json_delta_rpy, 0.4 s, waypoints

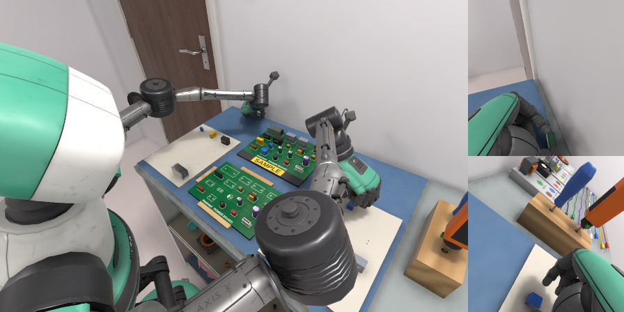R 669 -81 59, 0 -1 -100, 34 -94 0, 21, tips 15 21 124, 15 71 125, 7 44 74, -10 40 66, -21 39 59. L 709 454 34, 48 19 -86, 35 -94 -1, 8, tips 15 -31 125, 15 -64 126, 6 -44 70, -10 -40 62, -21 -39 56. Base. Camera 271 -308 551, 28 71 -64, 89 -44 -10

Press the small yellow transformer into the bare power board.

{"right": {"position": {"x": -0.2, "y": 0.0, "z": 0.3}, "thumb": {"thumb_x": 0.0, "thumb_y": 0.3, "thumb_z": 0.0}, "index": {"index_x": -0.1, "index_y": -0.1, "index_z": 0.0}, "middle": {"middle_x": 0.0, "middle_y": 0.0, "middle_z": 0.1}, "ring": {"ring_x": -0.1, "ring_y": 0.3, "ring_z": -0.4}, "little": {"little_x": 0.5, "little_y": 0.0, "little_z": -0.4}}, "left": {"position": {"x": -40.8, "y": -14.6, "z": 2.1}, "rotation": {"roll": -0.1, "pitch": 0.1, "yaw": 0.0}, "grip": 0.00, "thumb": {"thumb_x": 0.7, "thumb_y": -6.0, "thumb_z": -0.8}, "index": {"index_x": 1.0, "index_y": 5.0, "index_z": -0.9}, "middle": {"middle_x": 0.0, "middle_y": 0.0, "middle_z": -3.0}, "ring": {"ring_x": 0.0, "ring_y": -1.0, "ring_z": -2.0}, "little": {"little_x": 0.1, "little_y": -0.8, "little_z": -1.1}}, "base": {"forward": 0.1, "left": 0.1, "turn_left": 0.0}}
